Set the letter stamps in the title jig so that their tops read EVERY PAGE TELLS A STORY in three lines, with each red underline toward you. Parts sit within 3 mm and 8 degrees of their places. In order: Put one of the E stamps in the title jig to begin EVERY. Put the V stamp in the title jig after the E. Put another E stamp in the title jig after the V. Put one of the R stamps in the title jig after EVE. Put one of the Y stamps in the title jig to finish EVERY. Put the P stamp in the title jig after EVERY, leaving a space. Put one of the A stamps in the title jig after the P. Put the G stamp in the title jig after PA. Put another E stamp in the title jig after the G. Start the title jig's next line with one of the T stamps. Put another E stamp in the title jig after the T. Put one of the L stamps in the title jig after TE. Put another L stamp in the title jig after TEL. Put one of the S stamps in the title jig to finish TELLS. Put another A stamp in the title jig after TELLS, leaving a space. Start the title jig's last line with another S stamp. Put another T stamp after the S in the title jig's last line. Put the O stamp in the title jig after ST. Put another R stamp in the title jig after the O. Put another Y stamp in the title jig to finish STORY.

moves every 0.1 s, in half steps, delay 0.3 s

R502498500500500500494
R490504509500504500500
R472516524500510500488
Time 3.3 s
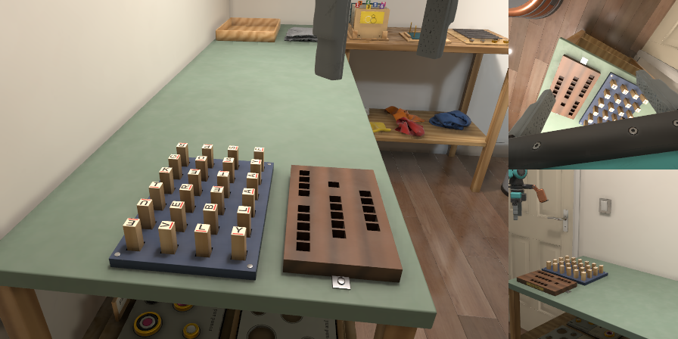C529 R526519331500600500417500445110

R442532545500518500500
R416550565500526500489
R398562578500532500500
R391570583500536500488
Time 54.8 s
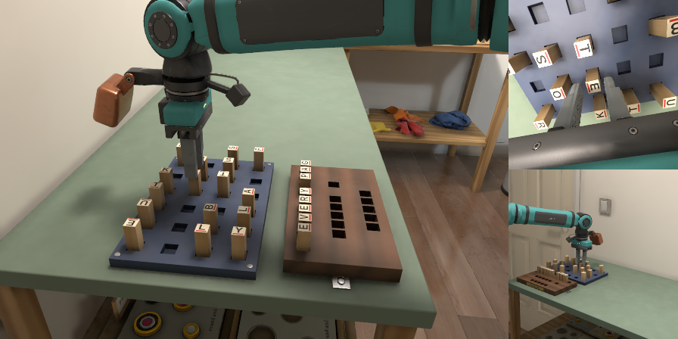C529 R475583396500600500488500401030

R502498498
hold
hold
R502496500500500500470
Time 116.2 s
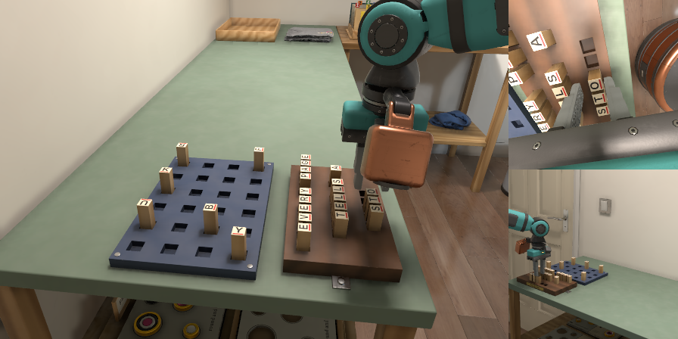C529 R544577383500600500598500482030

R358492571500580500500
R356496571500580500500
R356498571500580502500
R358498573502580502500
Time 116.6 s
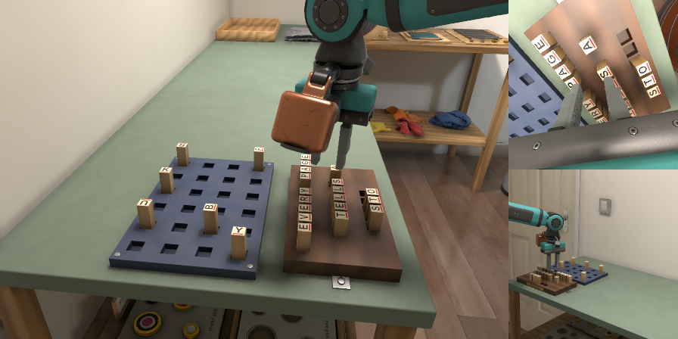C529 R524574393501600500585499447030

R358498573502580502500
R358498573502580502500
R356498573502580502500
R356498573502580502500
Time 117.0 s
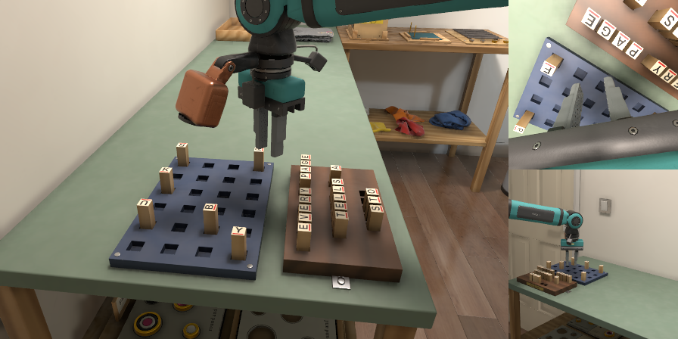C529 R501574405501600500553499415030

R360500572500578500500
R382508561500568500500
R409520547500552500500
R447538528502532502500
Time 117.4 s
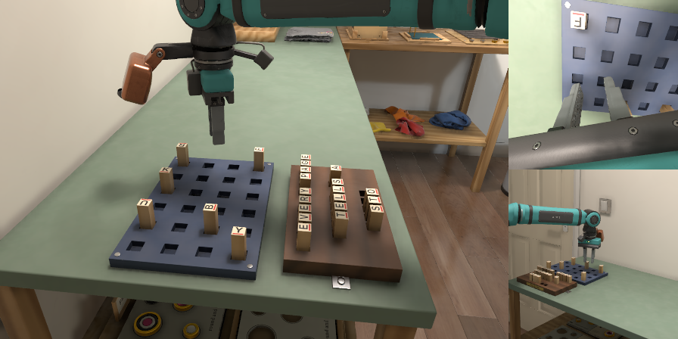C529 R478574416500600500512500401030

R474550512
R493552503
R500544500
R502528500500500500500
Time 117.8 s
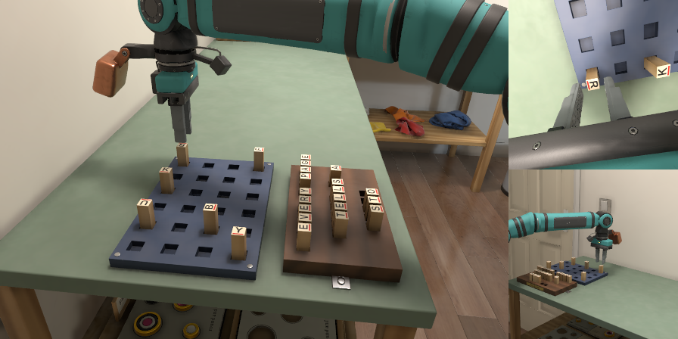C529 R466580422500600500488500401030

hold
hold
hold
hold
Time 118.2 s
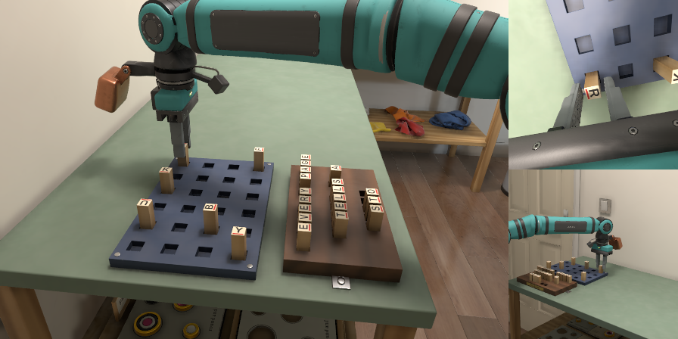C529 R465586423500600500488500401030

hold
hold
R502498498500500500470
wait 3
R502482500
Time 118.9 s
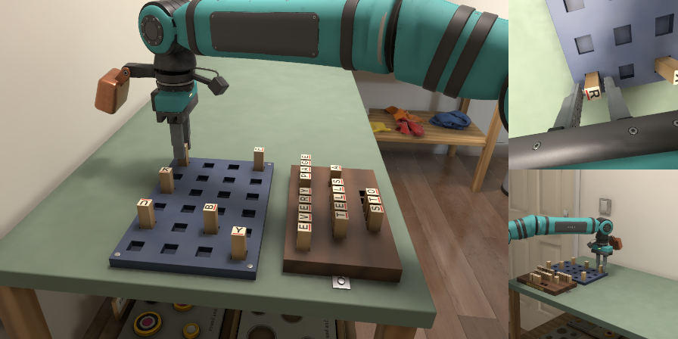C529 R465586423500600500488500401017

R502458500
R506430499
R515408494
R535408486500510500500
R564422472500528500500
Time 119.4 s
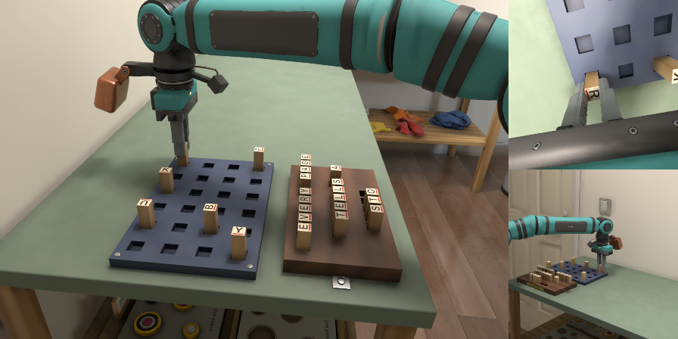C529 R465584423500600500488500401017

R596446457500550500500
R629468445500570500500
R651482434500582500500
R664492430500588500500
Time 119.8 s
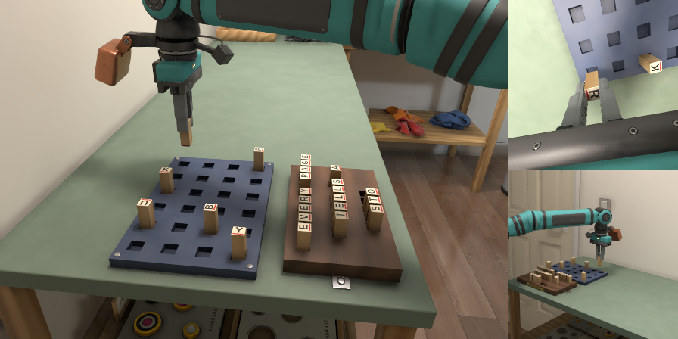C529 R471570420500600500480500402017

R666496429500592500500
R668496429500592500500
R667496427500592500500
R667496427500592498500
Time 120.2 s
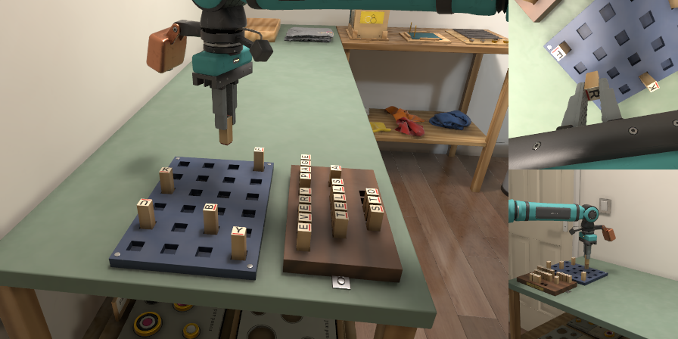C529 R494567410500600500440500420017

R667498427500592498500
R668498429500592498500
R653500435500584498500
R625506446500568500500
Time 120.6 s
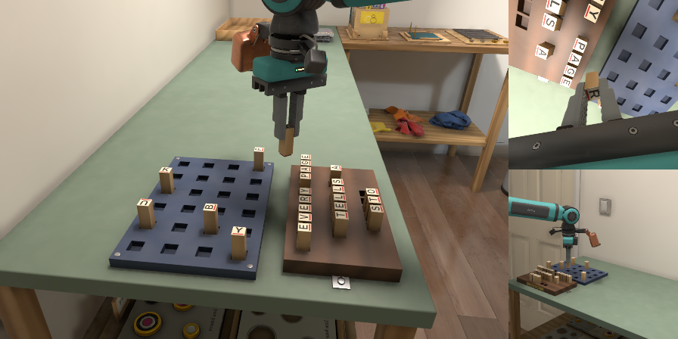C529 R520567399499600500408499461017

R586508462500548498500
R548506480
R522502491
hold
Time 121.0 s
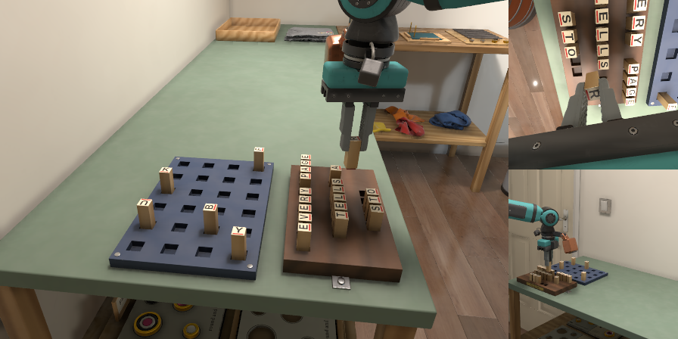C529 R543568389499600500400499504017

hold
hold
R502530498
R500564498
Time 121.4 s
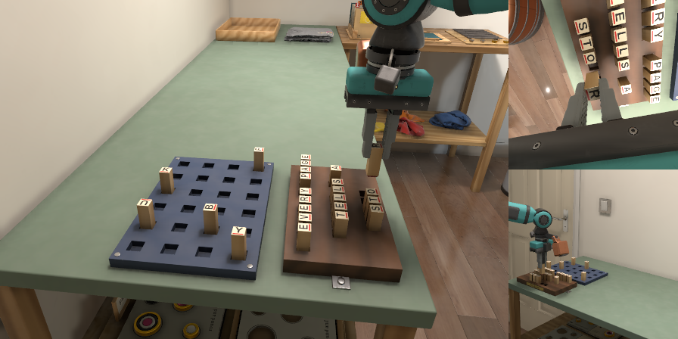C529 R547569387500600500401500512017

R500582498
R500576498
R502560498
R502544498
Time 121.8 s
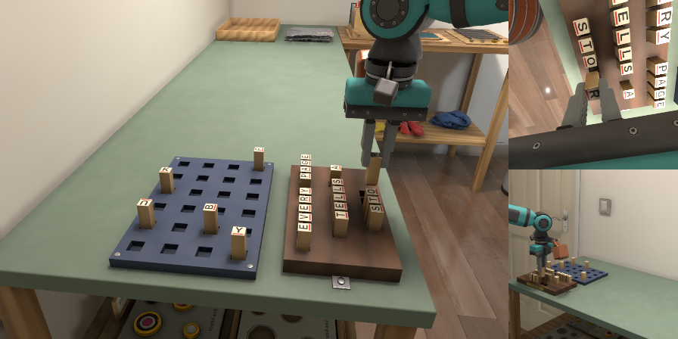C529 R547577387501600500401500512017

R502526500
hold
hold
hold
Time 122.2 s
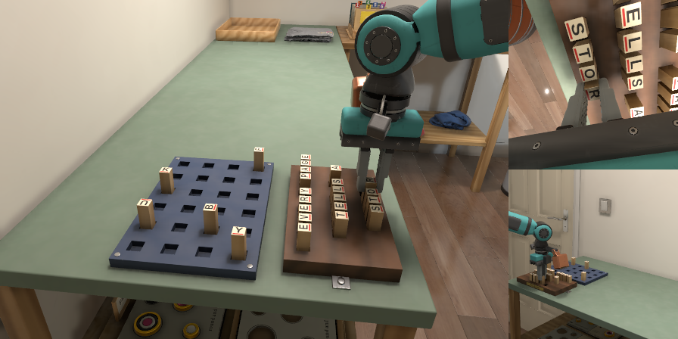C529 R547585387500600500401500512017

hold
R502498498500500502513
hold
hold
hold
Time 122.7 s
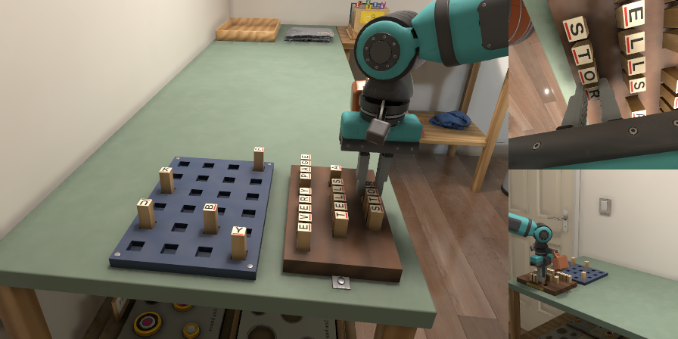C529 R547586387500600500401500512018

R502484500
R502458500
R489440492500490500500
R469436479500472500500
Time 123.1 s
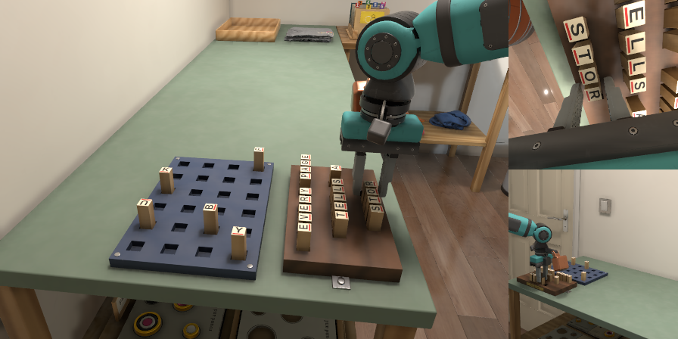C529 R547586387500600500401500512030

R438448461500446500500
R410464444500420500500
R386478430500402500500
R377488424500392500500
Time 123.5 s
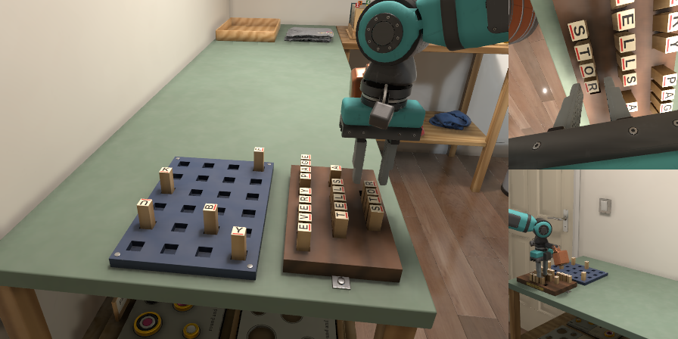C529 R544578385500600500400500504030

R373494422500388500500
R371496421500386500500
R371498421500386502500
R372498420498388502500
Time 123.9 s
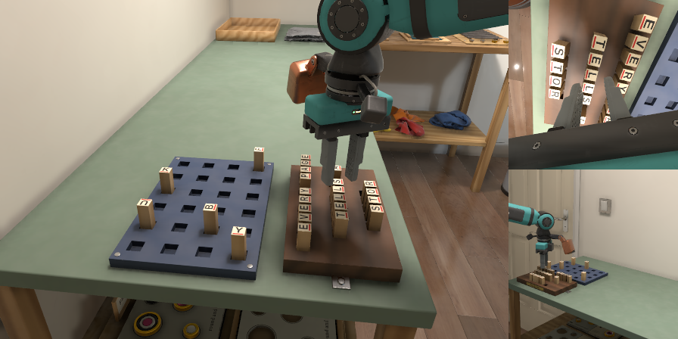C529 R529574376500600500408500460030

R384504428498398502500
R405512439498416502500
R434530458500442502500
R463546478500468502500
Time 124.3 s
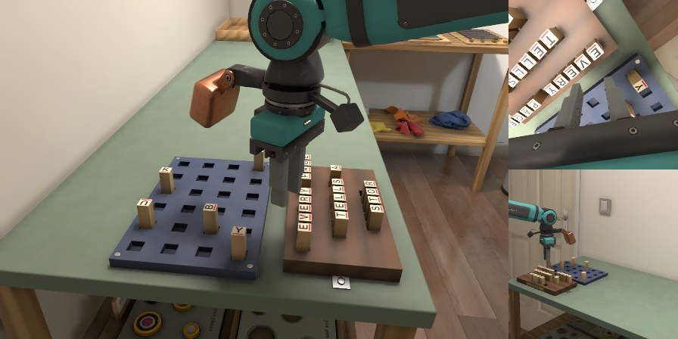C529 R509574364500600501449501414030

R485556491
R498552498
R502536498
R502520498
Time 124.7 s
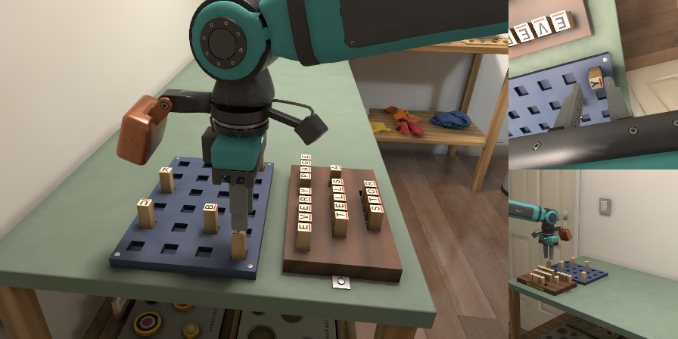C529 R495579356500600500487500401030

R502508498500500500500
hold
R502498500
hold
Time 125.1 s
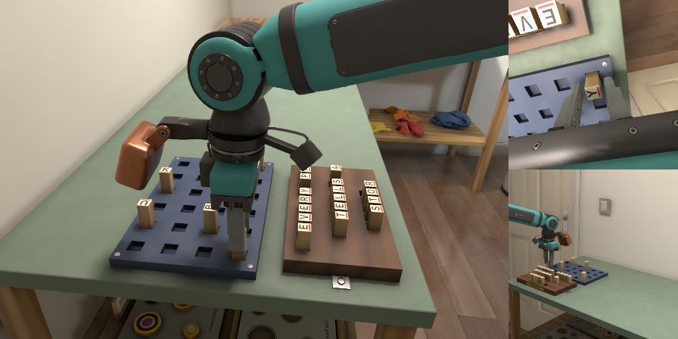C529 R495585356500600500488500401030

hold
hold
R502496498500500500470
hold
hold
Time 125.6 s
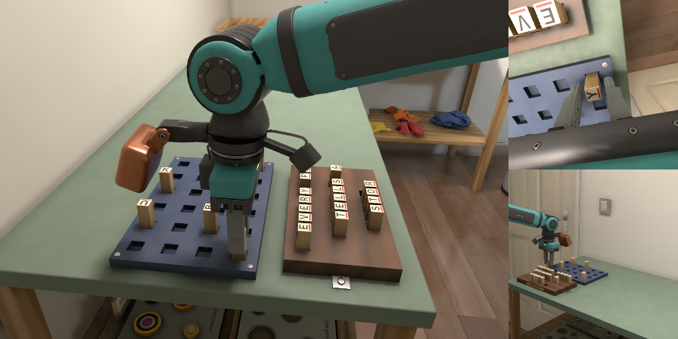C529 R495586356500600500488500401030

hold
R502484500
R502458500
R506430503
R513410506
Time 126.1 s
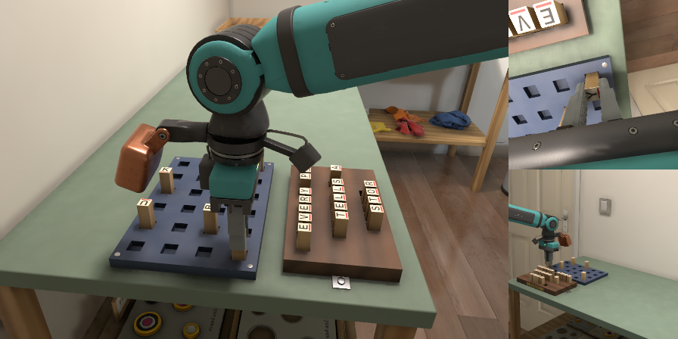C529 R495586356500600500488500401017

R530410517500488500500
R551424533500466500500
R575446551500440500500
R600468568500416500500
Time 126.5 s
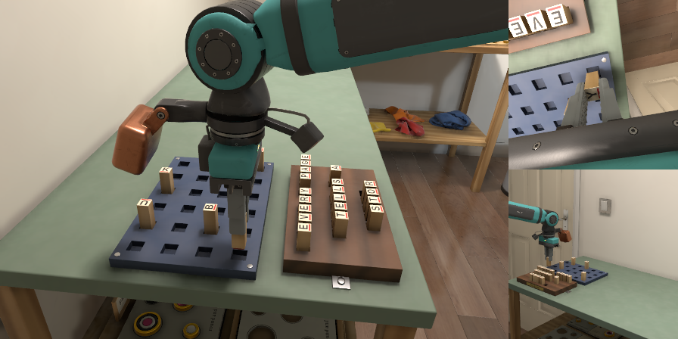C529 R496576357500600500488500401017

R617484578500402500500
R626492584500394500500
R627496586500390500500
R627498586500390500500
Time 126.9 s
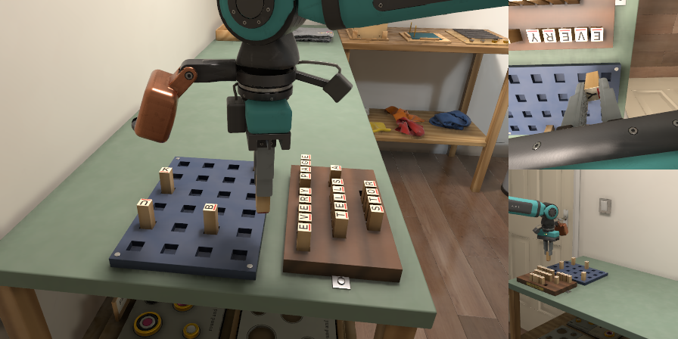C529 R507568365500600500521500402017

R629496587500390498500
R629496589500390498500
R618500581502398498500
R597506565502416498500
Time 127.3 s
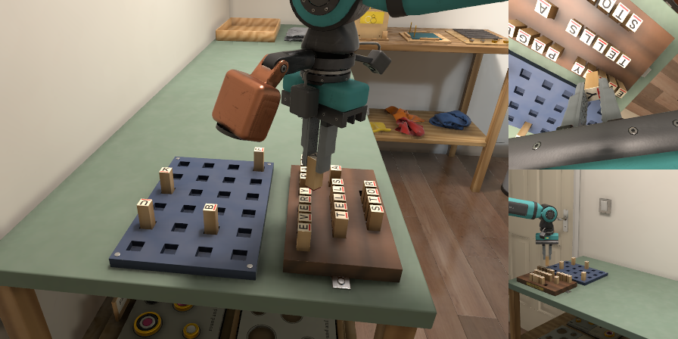C529 R527568378499600500573500431017

R568510544502442498500
R538506525500468498500
hold
hold
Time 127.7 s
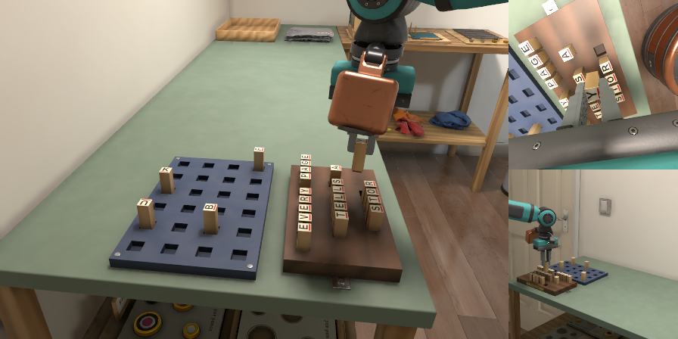C529 R545568391499600500598501478017

R502498500
hold
R502504498
R502532498
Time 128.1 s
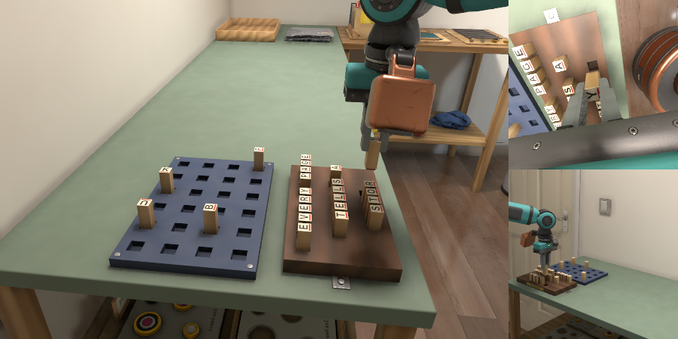C529 R548569393500600500599500488017

R502564498
R500578500
R500576500
R502560498
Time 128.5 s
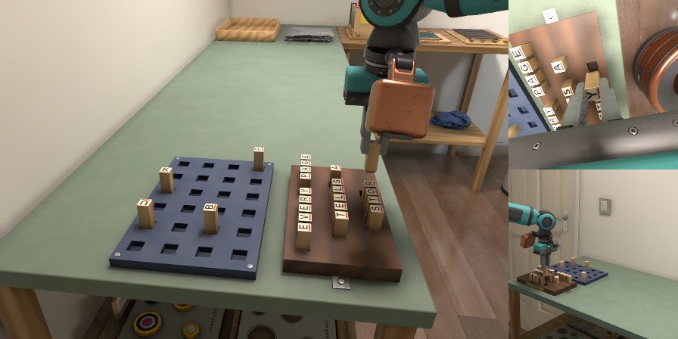C529 R548571393500600500599500488017

R502546498
R502528498
hold
hold
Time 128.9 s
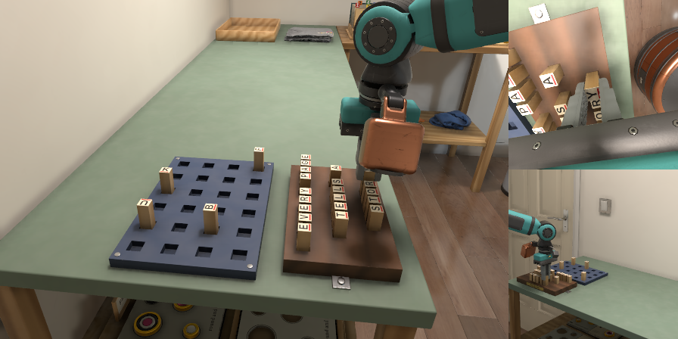C529 R548583393500600500599500488017

hold
R502500500500500500513
hold
hold
R502496498
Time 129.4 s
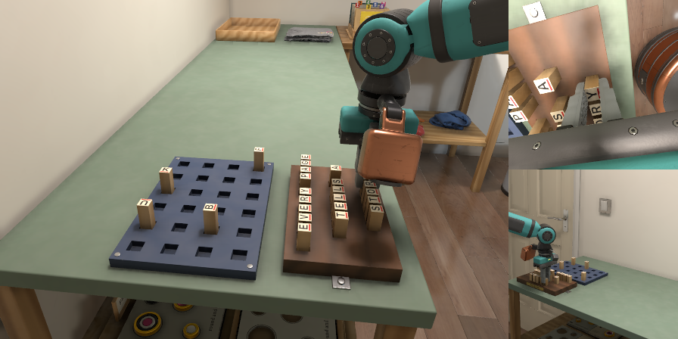C529 R548586393500600500599500488017

R502492498
R502468498
R502442498500500500510
R506410499
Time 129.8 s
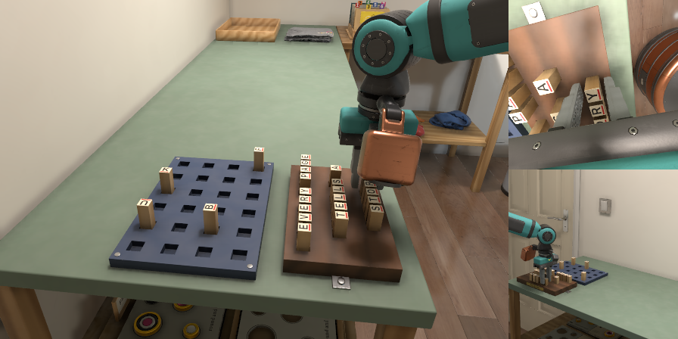C529 R548586393500600500599500488030

R515392496500500500540
R533376495500500500540
R548370494500500500540
R554386493500500500530
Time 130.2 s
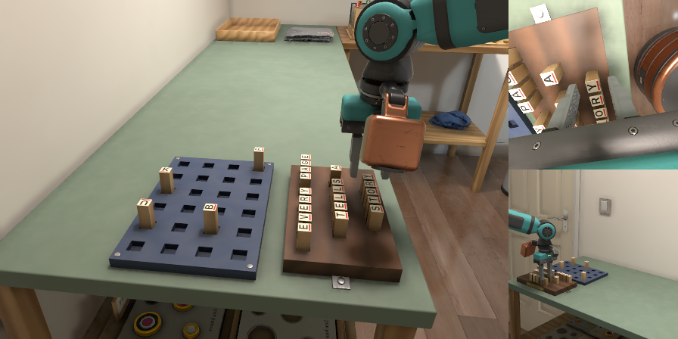C529 R548577393500600500599500488050

R548412494
R533448495
R519472497500500500500
hold
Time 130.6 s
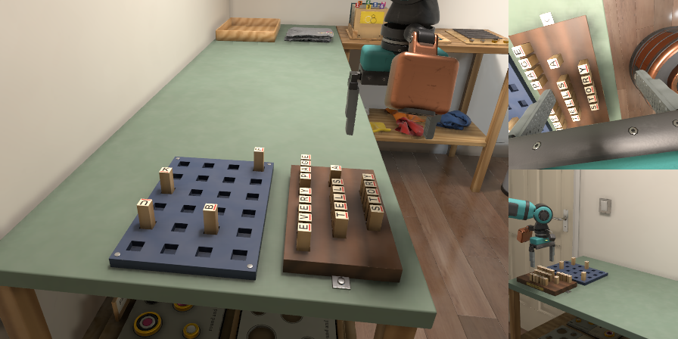C529 R555558392500600500599500488110

hold
hold
R502498498
hold
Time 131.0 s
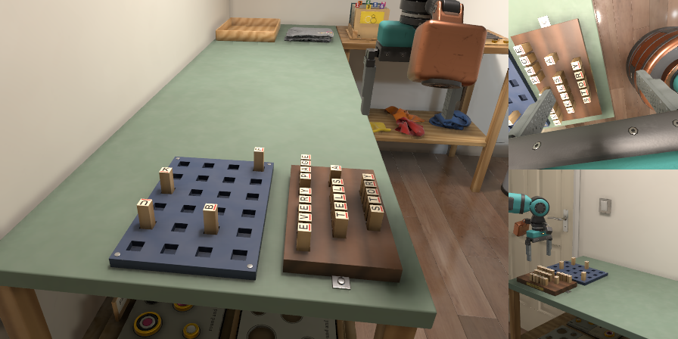C529 R558554392500600500599500488110

hold
hold
hold
hold
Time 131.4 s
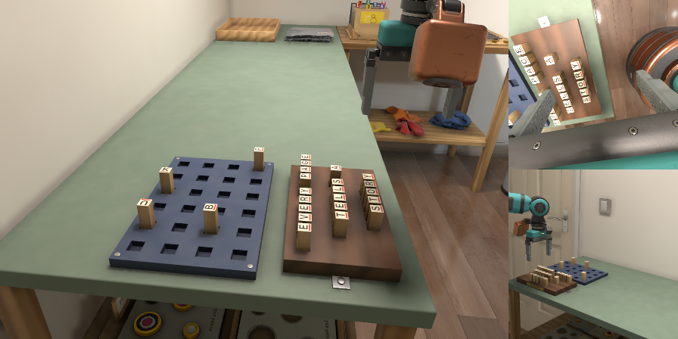C529 R558554392500600500599500488110

hold
hold
hold
hold
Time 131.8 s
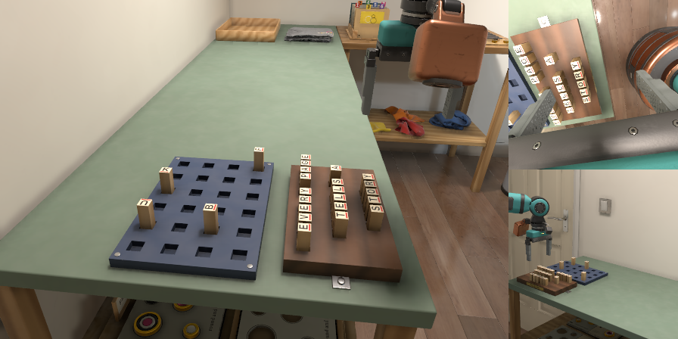C529 R558554392500600500599500488110

done
